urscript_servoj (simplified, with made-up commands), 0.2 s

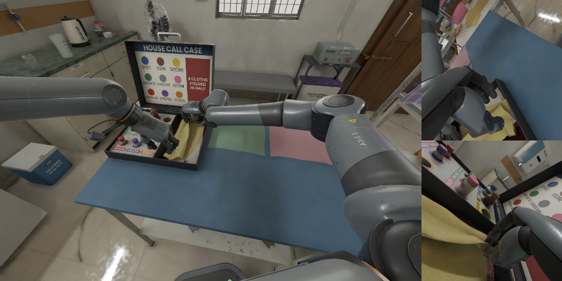R joints 77 47 -89 84 64 -17 16, 728 -33 48, 33 10 -94, 56 78 28, 0, tips 17 40 122, 24 55 125, 6 52 124, -14 43 56. L joints 108 70 -103 117 132 -44 -66, 505 77 124, 24 1 -97, 32 94 9, 35, tips 17 -21 124, 26 -72 125, 6 -73 125, -13 -40 66. Torso joints 563. Base. Head -11 46. Camera 129 -16 519, 68 -14 -72, -20 -98 0
right: servoj([1.3467, 0.8231, -1.5584, 1.4606, 1.1155, -0.3009, 0.2858])
right: rq_move(255)
right: set_thumb([0.017, 0.040, 0.122])
right: set_index([0.024, 0.055, 0.125])
right: set_middle([0.006, 0.052, 0.124])
right: set_ring([-0.014, 0.043, 0.056])
left: servoj([1.8909, 1.2304, -1.7988, 2.0449, 2.3076, -0.7603, -1.1527])
left: rq_move(161)
left: set_thumb([0.017, -0.021, 0.124])
left: set_index([0.026, -0.072, 0.125])
left: set_middle([0.006, -0.073, 0.125])
left: set_ring([-0.013, -0.040, 0.066])
set_torso([0.563])
set_base([0.000, 0.000, 0.0000])
set_head([-0.2000, 0.7991])

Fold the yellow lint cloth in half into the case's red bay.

right: servoj([1.3478, 0.8224, -1.5598, 1.4586, 1.1199, -0.2997, 0.2827])
right: set_thumb([0.019, 0.051, 0.118])
right: set_index([0.023, 0.046, 0.122])
right: set_middle([0.006, 0.046, 0.121])
right: set_ring([-0.013, 0.042, 0.057])
left: servoj([1.8587, 1.1774, -1.7840, 1.9803, 2.3466, -0.7701, -1.1793])
left: set_thumb([0.017, -0.020, 0.123])
set_base([0.000, 0.000, 0.0003])
